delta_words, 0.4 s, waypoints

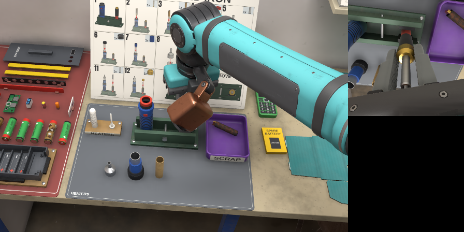R 66 689 603, 0 100 0, 96 0 29, 23. Camera 814, 4 77 64, 100 -5 0

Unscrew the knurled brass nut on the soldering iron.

R right 0 ccw 5 open 14
